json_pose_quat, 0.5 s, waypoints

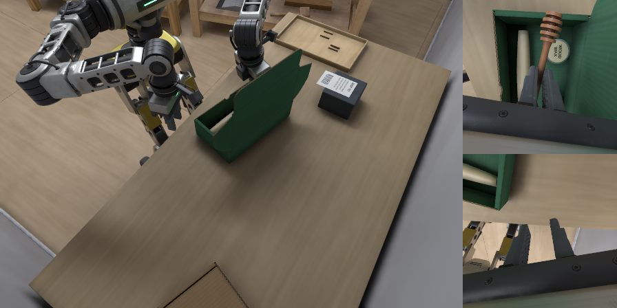R 468 -213 1060, 0 0 -100, 50 -86 0, 30. L 517 54 1035, 4 21 -98, 98 -19 0, 8. Base. Camera 947 -458 1696, -39 37 -84, 69 72 0
{"right": {"position": [0.468, -0.213, 1.060], "rotation": [0.000, 0.965, 0.261, 0.001], "gripper": 0.030}, "left": {"position": [0.517, 0.054, 1.035], "rotation": [0.070, -0.766, -0.634, -0.082], "gripper": 0.008}, "base": [0.000, 0.000, 0.000]}

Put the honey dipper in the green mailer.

{"right": {"position": [0.468, -0.214, 1.060]}, "left": {"position": [0.521, -0.020, 0.989], "rotation": [0.072, -0.705, -0.702, -0.074], "gripper": 0.000}}
